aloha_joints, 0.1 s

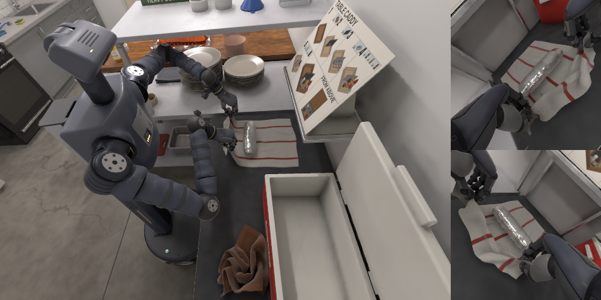R joints 46 11 -72 121 11 -105 69, 417 50 92, 6 1 -100, 98 17 6, 0, tips 16 43 123, 21 57 125, 4 58 125, -13 53 122, -28 55 109. L joints 62 75 -76 125 59 -53 32, 452 261 92, -5 3 -100, -90 43 6, 0, tips 16 -44 122, 21 -58 126, 4 -55 124, -13 -51 121, -27 -53 109. Torso joints 760. Base. Camera 407 -580 848, 0 62 -78, 99 -11 -9
[1.074, 1.308, -1.328, 2.190, 1.032, -0.931, 0.552, 0.00, 0.016, -0.044, 0.122, 0.021, -0.058, 0.126, 0.004, -0.055, 0.124, -0.013, -0.051, 0.121, -0.027, -0.053, 0.109, 0.801, 0.196, -1.255, 2.111, 0.199, -1.840, 1.201, 0.00, 0.016, 0.043, 0.123, 0.021, 0.057, 0.125, 0.004, 0.058, 0.125, -0.013, 0.053, 0.122, -0.028, 0.055, 0.109, 0.760, 0.000, 0.000, 0.000]

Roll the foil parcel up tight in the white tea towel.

[1.125, 1.224, -1.292, 2.105, 1.089, -0.985, 0.513, 0.00, 0.017, -0.058, 0.116, 0.020, -0.045, 0.121, 0.004, -0.052, 0.123, -0.013, -0.052, 0.121, -0.027, -0.053, 0.109, 0.847, 0.209, -1.199, 2.074, 0.231, -1.804, 1.151, 0.00, 0.017, 0.059, 0.116, 0.020, 0.045, 0.120, 0.004, 0.055, 0.123, -0.013, 0.052, 0.122, -0.028, 0.055, 0.109, 0.760, 0.000, 0.000, 0.000]
